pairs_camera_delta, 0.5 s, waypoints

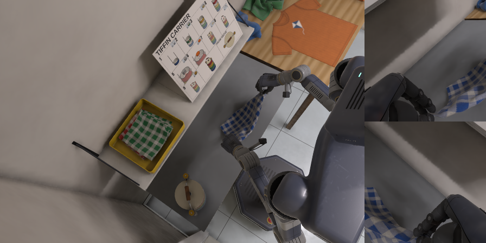R 405 -150 1388, 1 40 92, -94 -31 15, 0, tips 14 38 125, 25 46 124, 6 50 125, -10 43 56, -22 42 51. L 247 104 1318, 18 19 97, 61 75 -26, 0, tips 14 -39 125, 24 -51 126, 6 -51 125, -11 -43 56, -22 -42 51. Base. Camera 1484, -13 -34 -93

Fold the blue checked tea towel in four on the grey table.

R: position x=-10 y=+15 z=+16 rotation rx=-0.5 ry=+0.1 rz=-1.0 grip=+1 thumb thumb_x=+4 thumb_y=+23 thumb_z=-9 index index_x=-5 index_y=-8 index_z=-3 middle middle_x=-1 middle_y=-10 middle_z=-5 ring ring_x=+0 ring_y=-1 ring_z=+0 little little_x=+0 little_y=+0 little_z=+0 | L: position x=-8 y=+9 z=+4 rotation rx=+0.2 ry=+0.7 rz=+2.2 thumb thumb_x=+3 thumb_y=-21 thumb_z=-8 index index_x=-3 index_y=+11 index_z=-4 middle middle_x=-1 middle_y=+7 middle_z=-4 ring ring_x=+0 ring_y=+0 ring_z=+0 little little_x=+1 little_y=+0 little_z=+1 | base forward=+0 left=+0 turn_left=+0.0
